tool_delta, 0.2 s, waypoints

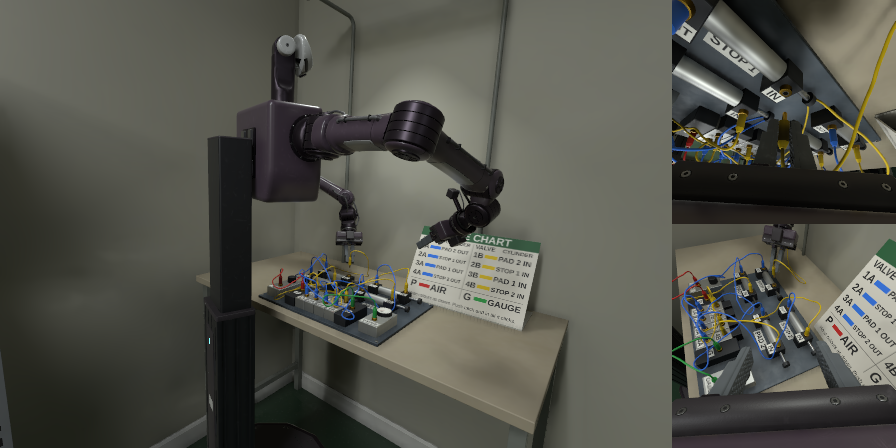R 291 210 990, -36 56 75, 87 -9 49, 70. L 72 377 1364, 5 81 -58, 100 1 10, 12. Base. Camera 1339, 1 16 99, 100 -4 0

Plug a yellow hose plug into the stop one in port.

R500500500 L510499513500500500488 B500500500
